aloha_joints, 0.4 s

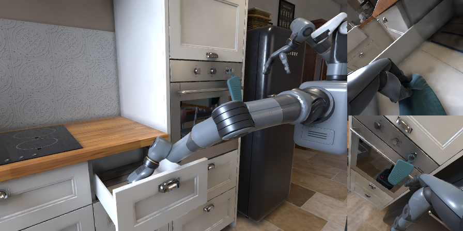R joints 120 91 -59 119 -71 101 -120, 343 -130 1216, 0 0 -100, 100 0 0, 96, tips 17 -13 122, 29 106 123, 6 107 125, -18 107 121. L joints 20 89 -53 92 49 -59 113, 489 626 726, 5 -7 -100, -16 -99 6, 5, tips 17 -31 125, 24 -52 126, 6 -53 126, -13 -48 121. Torso joints 555. Camera -194 946 1201, 79 -58 -19, -60 -80 -1
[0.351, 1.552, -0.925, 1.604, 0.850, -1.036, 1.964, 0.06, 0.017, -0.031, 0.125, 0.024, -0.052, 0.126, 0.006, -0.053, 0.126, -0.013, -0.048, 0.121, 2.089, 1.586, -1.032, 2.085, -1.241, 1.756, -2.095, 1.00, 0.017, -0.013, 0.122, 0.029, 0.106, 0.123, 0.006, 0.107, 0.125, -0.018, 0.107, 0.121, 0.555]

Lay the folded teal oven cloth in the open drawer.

[0.356, 1.546, -0.924, 1.582, 0.856, -1.031, 1.946, 0.48, 0.017, -0.013, 0.124, 0.026, -0.078, 0.125, 0.006, -0.078, 0.125, -0.016, -0.080, 0.121, 2.089, 1.586, -1.032, 2.085, -1.241, 1.756, -2.095, 1.00, 0.017, -0.013, 0.122, 0.029, 0.106, 0.124, 0.006, 0.107, 0.125, -0.018, 0.107, 0.121, 0.555]
